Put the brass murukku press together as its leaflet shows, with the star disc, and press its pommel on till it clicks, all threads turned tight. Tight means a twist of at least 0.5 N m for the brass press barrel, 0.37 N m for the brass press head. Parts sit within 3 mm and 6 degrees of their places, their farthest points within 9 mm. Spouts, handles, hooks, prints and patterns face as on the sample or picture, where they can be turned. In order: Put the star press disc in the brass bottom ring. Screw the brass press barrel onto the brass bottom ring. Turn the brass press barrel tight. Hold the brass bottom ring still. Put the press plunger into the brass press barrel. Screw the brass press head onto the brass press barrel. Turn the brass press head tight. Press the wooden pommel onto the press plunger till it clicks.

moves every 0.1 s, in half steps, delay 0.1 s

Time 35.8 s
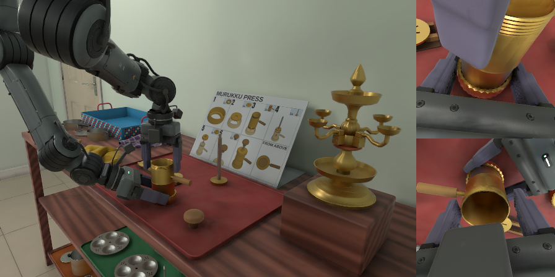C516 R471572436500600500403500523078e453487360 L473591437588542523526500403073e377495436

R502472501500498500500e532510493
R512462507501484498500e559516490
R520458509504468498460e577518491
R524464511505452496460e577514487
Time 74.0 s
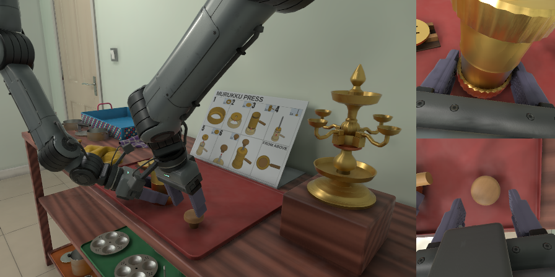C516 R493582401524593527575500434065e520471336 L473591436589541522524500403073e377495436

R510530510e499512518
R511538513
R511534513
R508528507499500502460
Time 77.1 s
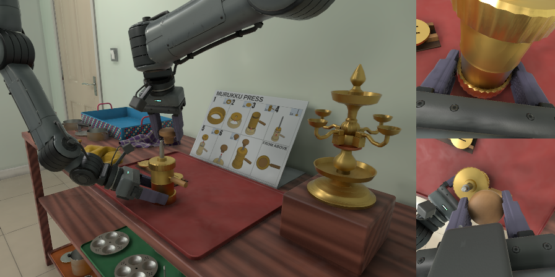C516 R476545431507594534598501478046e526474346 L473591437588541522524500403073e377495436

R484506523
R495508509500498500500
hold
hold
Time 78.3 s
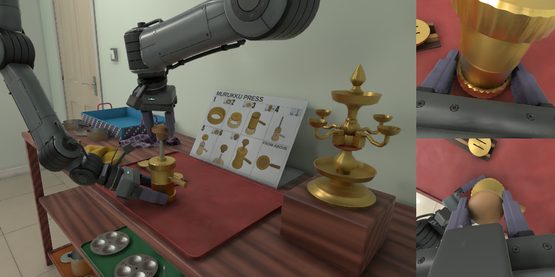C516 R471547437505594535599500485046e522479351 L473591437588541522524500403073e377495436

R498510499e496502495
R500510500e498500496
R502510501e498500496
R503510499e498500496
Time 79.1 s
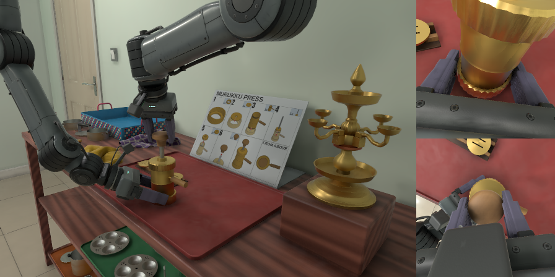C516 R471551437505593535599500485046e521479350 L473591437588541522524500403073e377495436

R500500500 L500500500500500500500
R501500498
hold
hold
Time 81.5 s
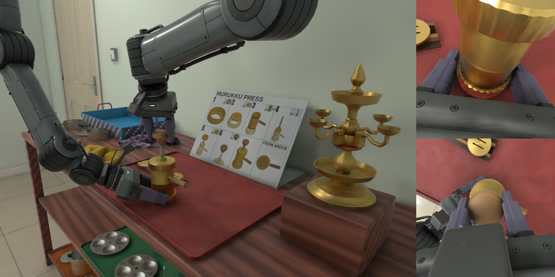C516 R471551437505593536599500485046e521479350 L473591437589541522524500403073e377495436

R501502498
R501506498
R501506498
R501506498498500499518 L501500498500500500517
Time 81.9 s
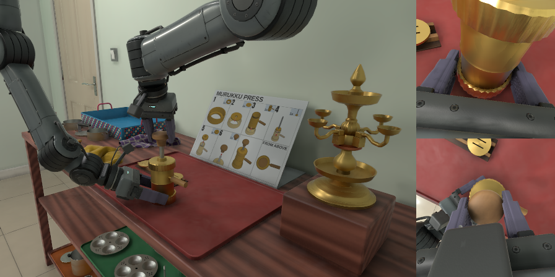C516 R471551437505593536599500485046e521479350 L473591437589541522524500403073e377495436

hold
hold
hold
hold
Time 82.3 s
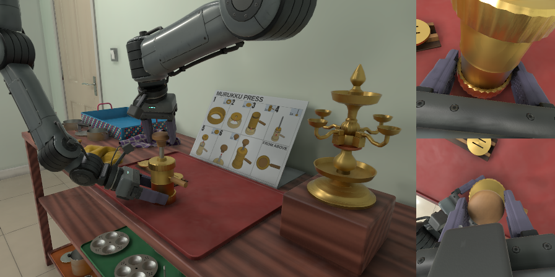C516 R471552437505593536599500485059e521479350 L473591436589541522524500403082e377495436

hold
hold
hold
R499488495 L489498498
R496472486 L479494497
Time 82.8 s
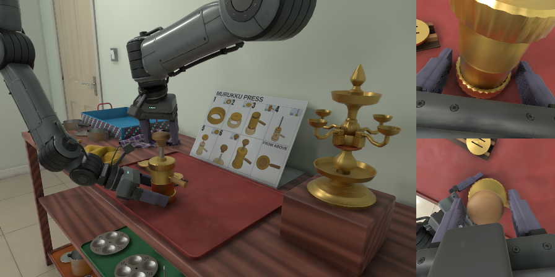C516 R471552437505593535599500485064e520479350 L473591436589541522524500403090e377495436

R492454465 L461490491
R492446442 L446484485
R490456421 L437476482
R489470415e487486455 L437470482
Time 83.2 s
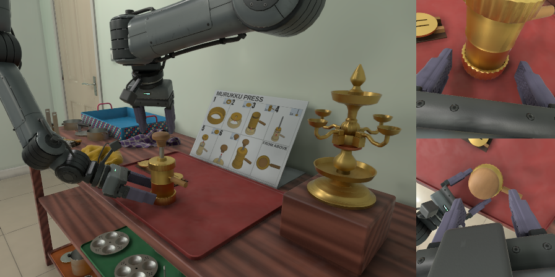C516 R470541428505593535599500485064e524477350 L463588434588541522524500403090e368495438

R492484433e476482445 L440468484
R494492458e478486450 L448470486
R497498482e486494471 L463476492
R500500493 L477484496
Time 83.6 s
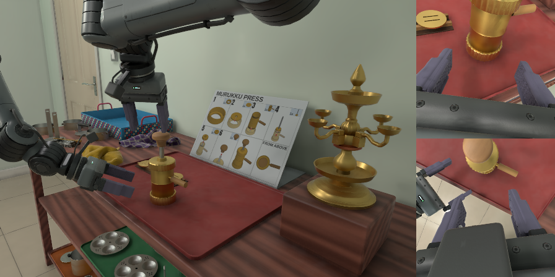C516 R468538415505593535599500486064e521473341 L450581431588541522524500403090e353492440

L492492498
hold
hold
L500500500
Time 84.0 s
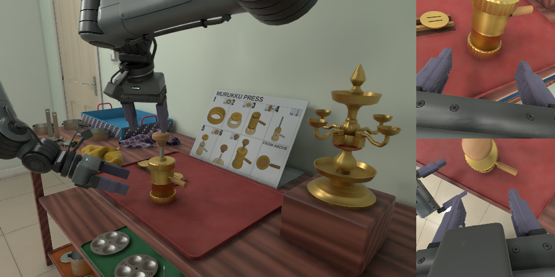C516 R468538415505593535599500485064e520473339 L449580430588541522524500403090e349491441

hold
hold
hold
hold
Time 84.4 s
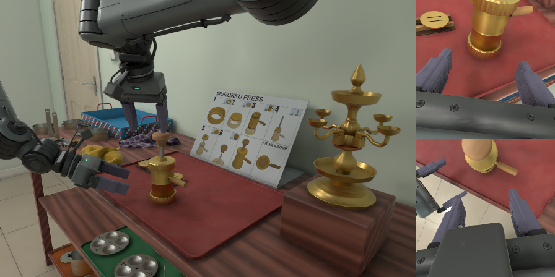C516 R468538415505593535599500485064e520473339 L448580430588541522524500403090e349491441

hold
hold
hold
hold
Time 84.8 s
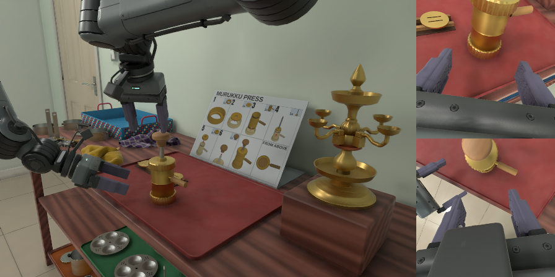C516 R468538415505593535599500485064e520473339 L448580430588541522524500403090e349491441

done
